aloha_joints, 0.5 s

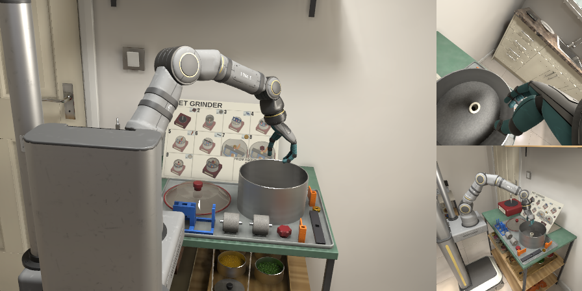R joints 21 32 -25 84 -3 53 60, 430 -343 1006, 10 27 -96, -14 -95 -29, 35, tips 12 15 105, 20 63 105, 5 63 105. Torso joints 579. Base. Camera -789 -238 1506, 93 6 -37, 8 -100 4
[0.368, 0.563, -0.445, 1.460, -0.044, 0.921, 1.043, 0.44, 0.012, 0.015, 0.105, 0.020, 0.063, 0.105, 0.005, 0.063, 0.105, 0.579, 0.000, 0.000, 0.000]

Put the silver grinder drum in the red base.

[0.563, 0.872, -0.468, 1.084, 0.102, 1.066, 1.206, 0.43, 0.012, 0.015, 0.105, 0.020, 0.063, 0.105, 0.005, 0.063, 0.105, 0.579, 0.000, 0.000, 0.000]
